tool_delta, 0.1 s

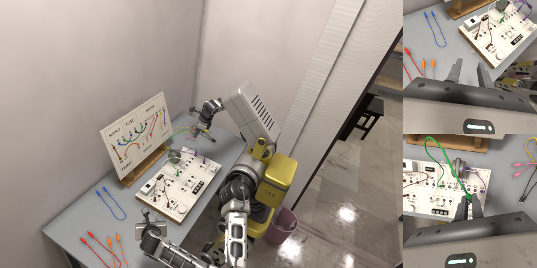R 73 880 1058, -29 95 6, 17 -1 99, 10. L -96 940 548, -14 66 74, 98 0 18, 36. Base. Camera 1960, 8 63 77, 99 -12 0

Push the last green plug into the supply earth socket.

R513451522500513503490 L499500500
